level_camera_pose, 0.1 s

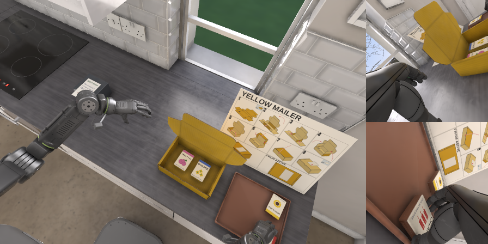R 331 820 0, 42 86 -28, 56 0 83, 51, tips 10 7 104, 17 71 105, 3 71 105, -10 67 102, -23 69 92. L -144 709 414, 34 94 7, -92 35 -18, 81, tips 13 10 103, 18 -88 105, 4 -89 105, -10 -90 102, -24 -88 85. Base. Camera 844, 5 87 49, 100 -5 0
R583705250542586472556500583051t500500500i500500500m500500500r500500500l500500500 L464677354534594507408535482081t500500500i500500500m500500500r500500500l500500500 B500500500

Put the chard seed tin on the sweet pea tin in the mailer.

R583705250541587472556500583035t506536492i500482498m501487498r500498500l500498500 Li500499499m500500499
